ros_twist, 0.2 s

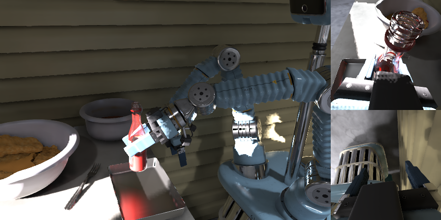R 361 -267 565, -21 1 -98, 0 -100 -1, 94. L 656 87 866, 86 -9 -50, -13 -99 -6, 49. Camera 784 690 1206, -32 -87 -37, -94 34 1

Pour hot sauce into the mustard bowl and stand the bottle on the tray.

right_twist: {linear: {x: 0.000, y: 0.000, z: 0.000}, angular: {x: 0.00, y: 0.00, z: 0.00}}
right_gripper: {position: 0.094}
left_twist: {linear: {x: -0.011, y: 0.087, z: -0.127}, angular: {x: -0.22, y: -0.01, z: 0.05}}
left_gripper: {position: 0.039}
